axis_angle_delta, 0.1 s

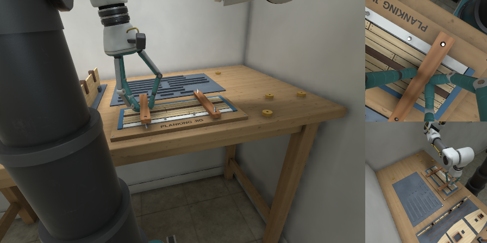R 232 -114 864, 3 -10 -99, 1 100 -10, 16, tips 0 -22 198, 4 9 196, -5 9 196. Base. Camera -242 -130 1070, 86 -17 -49, -23 -97 -6

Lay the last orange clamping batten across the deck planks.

position: 0.0 0.0 -1.1; gripper: 0.1; thumb: 0.0 2.1 -0.7; index: -1.2 -1.4 -0.7; middle: 1.2 -1.3 -0.6
base: 0.0 0.0 0.0
